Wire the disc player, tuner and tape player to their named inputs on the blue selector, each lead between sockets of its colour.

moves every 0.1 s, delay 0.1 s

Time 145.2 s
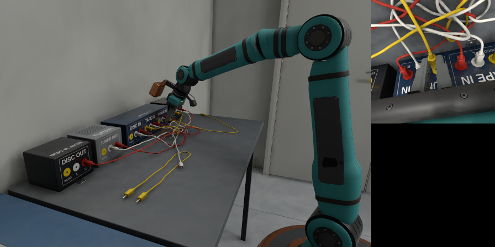C517 R482585541461591516462500408012

R498502500500500501500
hold
hold
hold
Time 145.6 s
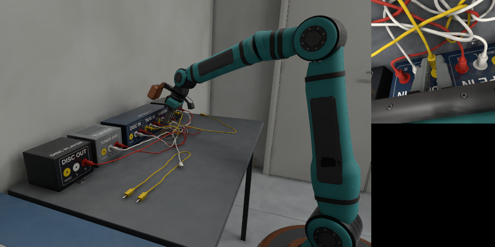C517 R480587541461591516462500408012

hold
R498498500
R496498501
R494499501
R494499501
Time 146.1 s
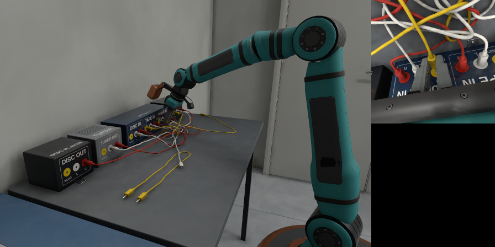C517 R479587542461590516462500408012

R494499502
R494498502
R494498502
R494498502
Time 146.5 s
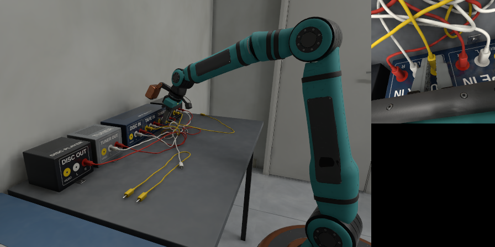C517 R477587542461591516462500408012

R493498502
R492498502
R492498502
R491498502
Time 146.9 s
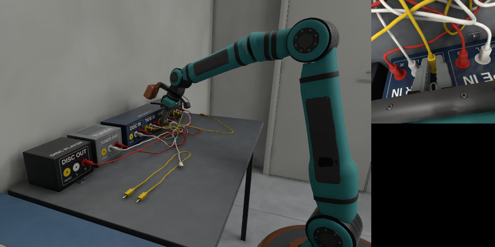C517 R476587543462591516462500408012

R492499502
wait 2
R499498500
R501499499
R502499498
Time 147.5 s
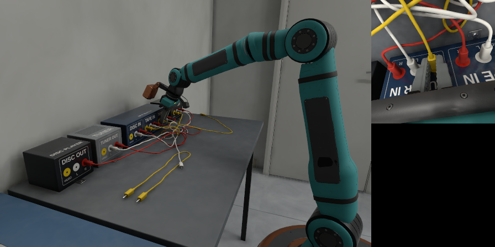C517 R475587543462591516462500408012

hold
R501498498
hold
hold
R501498498500499500516
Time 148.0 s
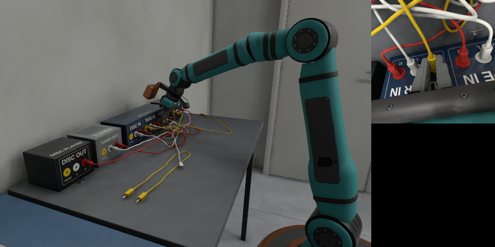C517 R475587543461591516462500408012

hold
hold
hold
R502495499
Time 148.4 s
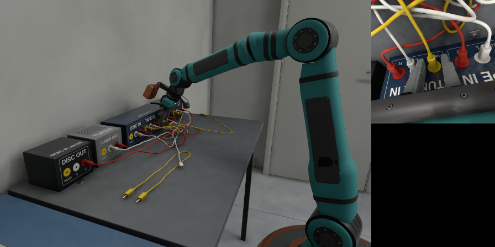C517 R475587543461591516462500407028

R505487498
R508480498
R512476501500501500500
R518479511500502499500
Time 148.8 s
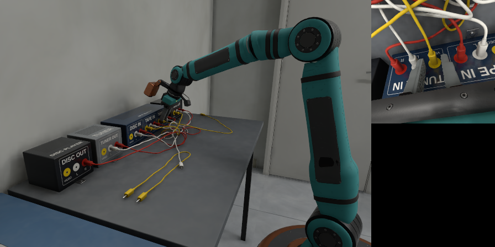C517 R476583543461591516462500407028

R526486527499504498500
R535493544499506497500
R543497558498508496500
R549498566498509496500
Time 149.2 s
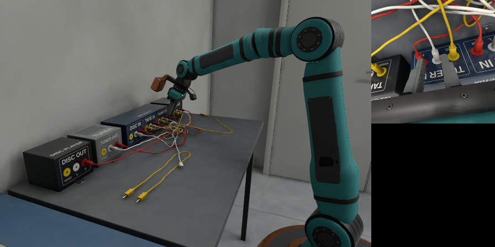C517 R485579553464592517458500409028

R551498570498510496500
R552499571498510496500
R552499571498510495500
R552499571498510495500
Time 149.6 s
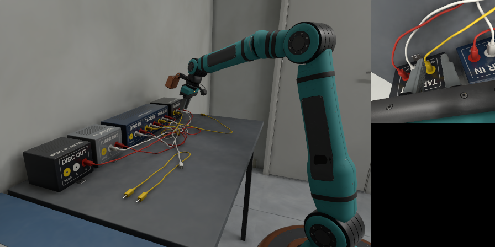C517 R502579576470594518448499414028

R552498571498510495500
R551498569498510496500
R548498566498509496500
R541503555499508497500
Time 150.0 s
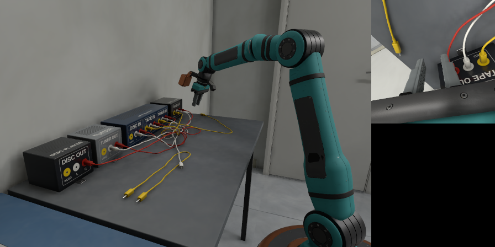C517 R519579600476596517439499421028

R530510540499506497500
R518515524
R509515511
R504512504
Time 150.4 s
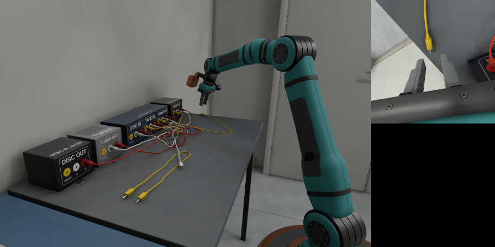C517 R529583613480596517434500425028

hold
hold
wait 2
R500501499500502500500
R500504499500505500500
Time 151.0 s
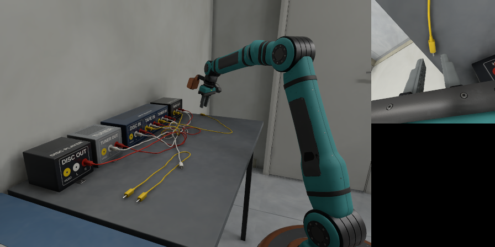C517 R529585614480596518434500425028

R499512499500508500500
R499520499500509500500
R500526499
R500527499
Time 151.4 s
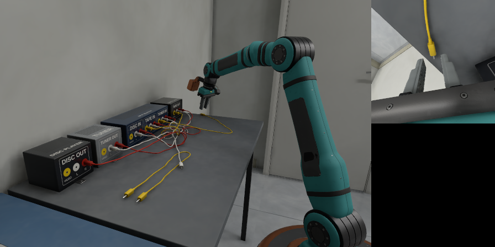C517 R529589614482597519428500430028

R501521499
R500513499
R501505499
hold
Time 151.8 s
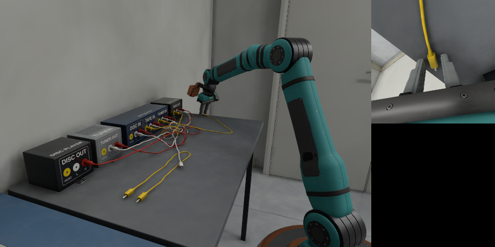C517 R529597614482597519427500432028

hold
R500499499500501500472
hold
hold
